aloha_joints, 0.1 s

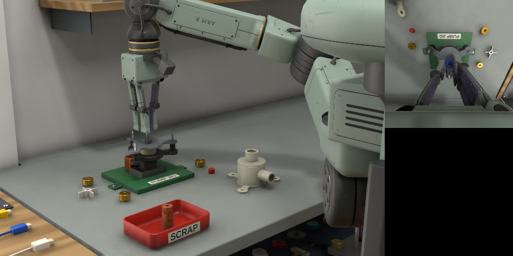R joints 46 111 -76 85 -69 105 -136, 752 0 124, 0 0 -100, 0 100 0, 15. Torso joints 559. Camera -213 703 444, 73 -63 -27, -65 -76 -1
[0.803, 1.946, -1.333, 1.479, -1.208, 1.829, -2.376, 0.13, 0.559]

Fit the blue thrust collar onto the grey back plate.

[0.809, 1.932, -1.340, 1.496, -1.216, 1.815, -2.370, 0.07, 0.559]
